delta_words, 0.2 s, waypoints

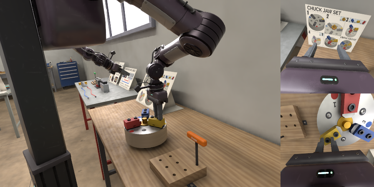R 52 312 746, 0 100 0, -40 0 92, 22. L -124 172 1238, 70 57 43, 53 0 -85, 70. Base. Camera 1232, -3 26 97, 99 10 0

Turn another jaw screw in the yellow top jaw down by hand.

R right 0 ccw 7 open 8 L right 0 B500500500
